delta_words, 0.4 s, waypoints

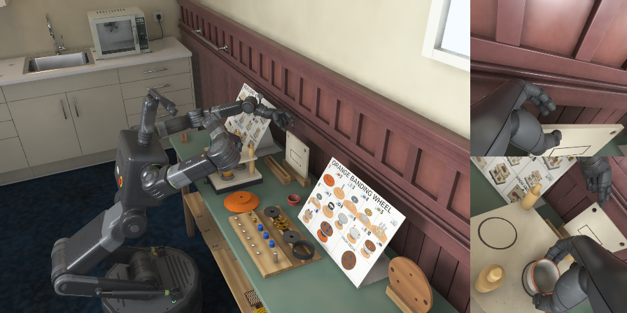R -60 953 1634, -1 100 -3, 78 3 63, 55, tips 15 13 125, 23 83 125, 6 82 125, -10 41 64, -21 39 59. L 221 893 1766, 46 57 -68, -86 9 -50, 31, tips 15 -23 124, 24 -70 125, 6 -70 125, -10 -40 66, -21 -39 59. Base. Camera 1120, -2 51 86, 100 4 0

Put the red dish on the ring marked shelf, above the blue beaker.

R up 7 open 11t500494500i500504500m500505500r500500501l500500500 L right 0 open 1t500500500m500500500r500500500l500500500 B500500500
